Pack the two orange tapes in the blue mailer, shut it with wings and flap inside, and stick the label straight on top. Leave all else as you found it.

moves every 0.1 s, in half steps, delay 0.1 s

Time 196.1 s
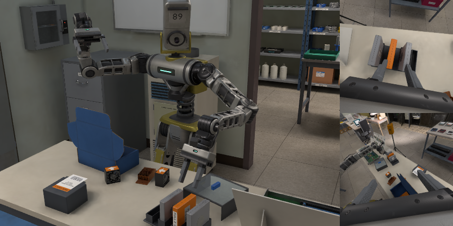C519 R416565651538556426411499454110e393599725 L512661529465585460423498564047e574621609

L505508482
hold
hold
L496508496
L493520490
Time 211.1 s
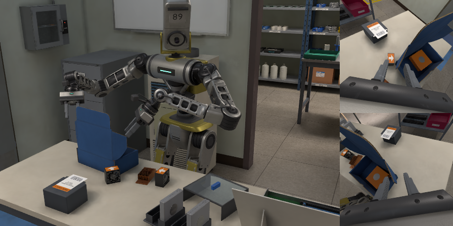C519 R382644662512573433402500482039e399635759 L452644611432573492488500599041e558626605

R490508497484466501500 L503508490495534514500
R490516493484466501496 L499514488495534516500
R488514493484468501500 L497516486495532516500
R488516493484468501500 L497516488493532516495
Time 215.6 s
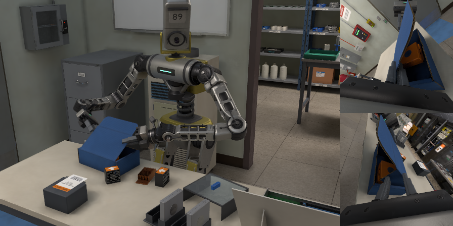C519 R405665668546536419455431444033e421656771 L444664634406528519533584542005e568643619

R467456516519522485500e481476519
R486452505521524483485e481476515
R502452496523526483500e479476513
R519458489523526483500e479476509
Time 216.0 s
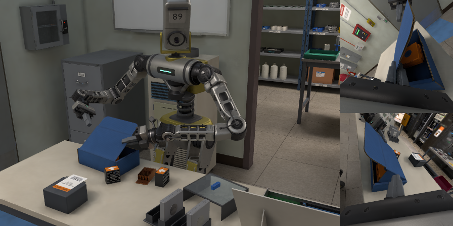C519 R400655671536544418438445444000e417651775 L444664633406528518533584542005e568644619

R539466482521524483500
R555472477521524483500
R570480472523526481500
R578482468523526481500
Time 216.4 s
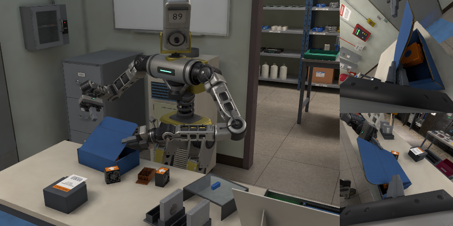C519 R409649667527554420423463449000e412646776 L444664633406528518533584542005e568644619

R584486467523526481500e491518439
R584490465523526483500e497526418
R587496457521526483500e504528398
R587500451521526483500e513526385
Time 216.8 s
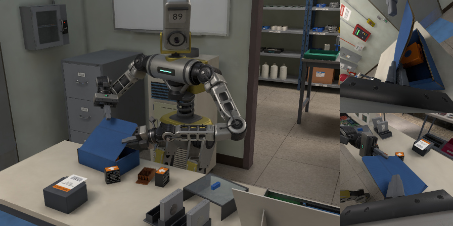C519 R427646659519564426410481460000e410649763 L444664633406528518533585542005e568644619

R587502449521524483500
R581504453521522483500
R562504466515516487500
R539502478508510492500
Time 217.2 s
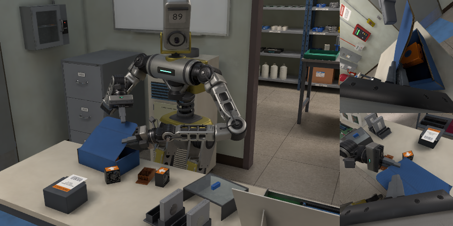C519 R446646649515573433403497475000e414654738 L444664633406528519533585542005e568644619

R517502489
R504500496502502498500
R500500500
hold
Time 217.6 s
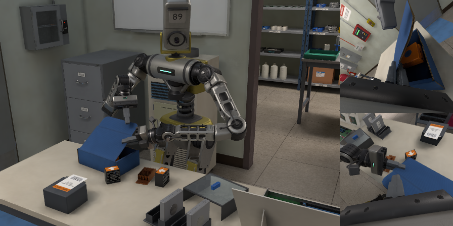C519 R449647647515574435402500478000e417654731 L444664633406528519533585542005e568644619

hold
R504506500500498500500
R510512503
R518522505500498500500
R524530507500496500500
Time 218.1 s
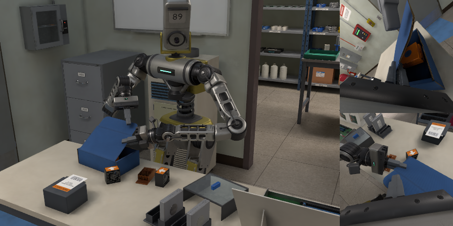C519 R451648647515574435403500477000e417655731 L444664633406528519533585542005e568644619

R524538509
R524544509
R520548505
R508552500
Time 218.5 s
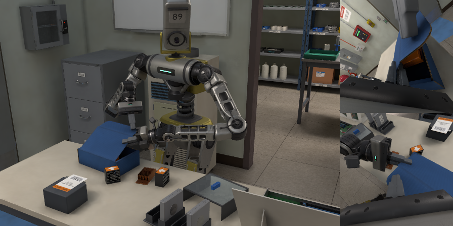C519 R455656649516574435403500476000e420658736 L444665634406527519533585540005e568643619

R496556496 L496494498
R488556493
R481550489
R475542485
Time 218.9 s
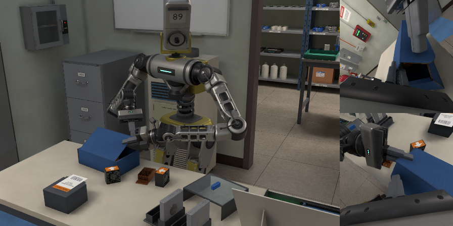C519 R454665647517573434403500475000e422660742 L444665634406528518533586540005e568644619

R477528485
R483520489
R488512491
hold
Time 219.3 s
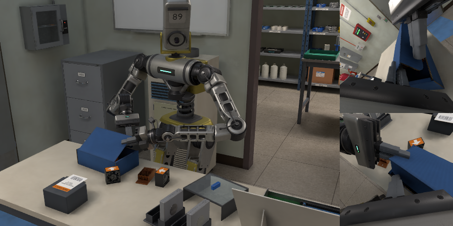C519 R451669645517574435403500475000e421660743 L444665633406528517533585541005e567645620

R494506498
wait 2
R494506498 L504498506500502504500
R494508498 L504500508498502506500
R496512500 L505506510491502512500
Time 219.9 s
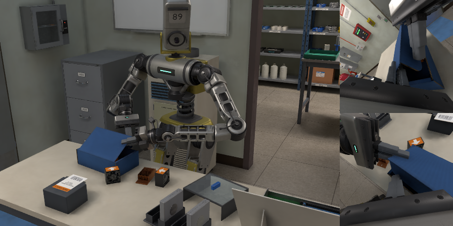C519 R451670645517574435403501475000e421660742 L444665633405528517532585541005e568644620

R496514502500500502500 L507512512485502515500
R498514504 L509518515483502515500
R500510506 L507520514483502515500
R500504504 L507518512485502511500
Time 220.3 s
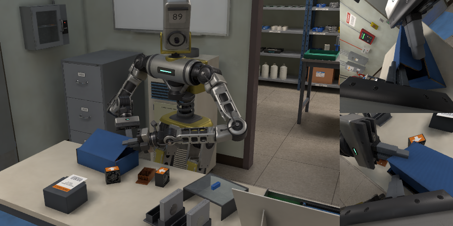C519 R451673646518575436403501474000e422660744 L444667634403521515525591532005e569645621

R498500502 L505512512492502508500
L505508510496502504500
L504506508
R496494496
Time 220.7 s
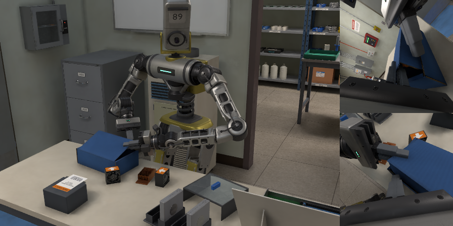C519 R452674647517575436403500474000e422661746 L445669634402517513520595525005e569646621

hold
hold
R496490504
R493484514
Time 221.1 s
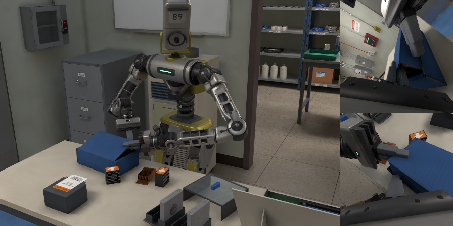C519 R452675647517575436403500474000e422661746 L445669634402517513520595525005e569645621

R488472529e493496520
R486458539e487490523
R476442535
R465432522
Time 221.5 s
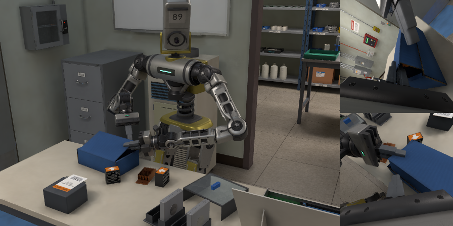C519 R450669653517574435403500475000e420660750 L445669635403518514521595525005e569645621

R454448501498500498500
R447472483496500498500
R444498467496500500500
R446516461494500500500
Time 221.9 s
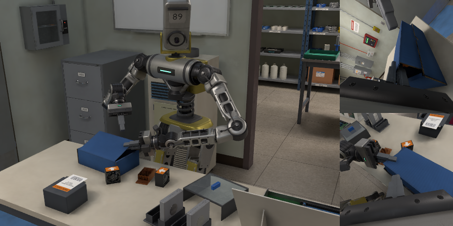C519 R440658654517573434403500475000e414654750 L445669635403518514521595525005e569645621

R462524470
R477526485 L502500502502500502508
R492524496498500500500
R500522502 L500498502502500502519
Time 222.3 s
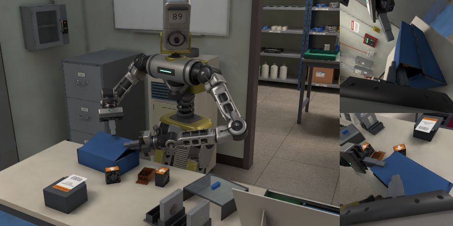C519 R432662647518571432403500475000e413654749 L445669635403517514521595525005e569645621

R504514504 L500494502
R502506502 L500490502500500502520
L500488500
L500492500
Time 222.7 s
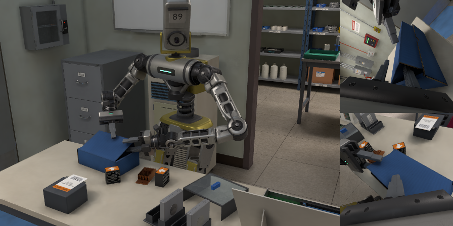C519 R432665648518570431403500475000e414655751 L445669635402517514520595525044e570645621

L506492498
L516494495
L529494490
L539496486
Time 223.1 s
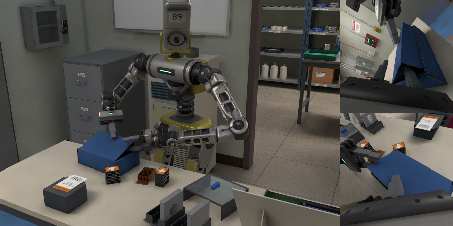C519 R432665648518570431403500475000e414655751 L447667635402516514520595525045e571644621

L545496485
L543496484
L533496488
L520498493
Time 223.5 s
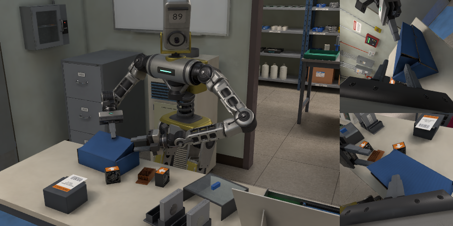C519 R432665648518571431403500475000e414655751 L456666631402516514519595525044e577632616

hold
hold
hold
hold
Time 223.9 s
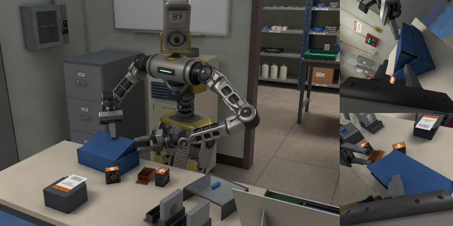C519 R432665648518571431403500475000e414655751 L459666631402516514519595525044e579629615

R502504502 L504498500
R504510502 L508496498
R506518506 L516492497
R510522507 L522488497
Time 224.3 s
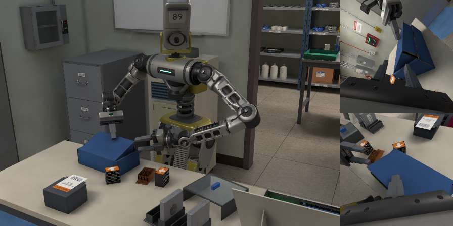C519 R432666648517570431403500475000e414655752 L460665630402516514519595525044e579628615

R512528507 L526484496
R512528507500502500500 L526484496
R508530506 L524486497
R508526504 L520490497
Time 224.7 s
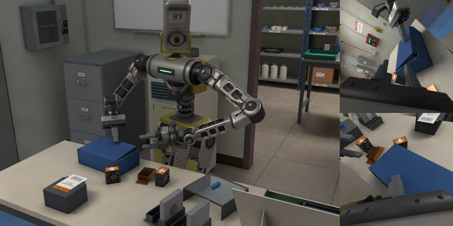C519 R434672650517570431403500476000e417657755 L465662630402516514519595525044e583623615

R506520502 L514492499
R504512500 L508496498
R502506500 L504498498
hold
